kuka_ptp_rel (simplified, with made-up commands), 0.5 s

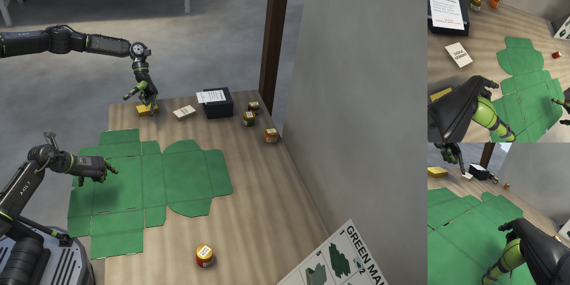R joints 40 27 -68 113 17 -68 58, 439 16 74, 6 19 -98, 93 35 12, 72, tips 15 -17 121, 21 101 126, 5 40 64, -9 37 59, -21 38 54. L joints 62 54 -70 48 125 -74 15, 521 351 118, -37 -82 -45, -79 2 61, 72, tips 15 16 122, 21 -101 126, 6 -40 64, -9 -38 58, -21 -37 55. Torso joints 446. Base. Camera 824 -827 989, -1 75 -67, 100 2 1

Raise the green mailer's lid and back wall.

R: PTP_REL {A1 -1.68, A2 -0.36, A3 -0.40, A4 0.07, A5 -2.82, A6 1.44, A7 1.03}
R: GRIP(72.4)
L: PTP_REL {A1 -0.33, A2 -1.76, A3 -0.03, A4 -3.23, A5 2.66, A6 -0.50, A7 17.57}
L: GRIP(71.7)
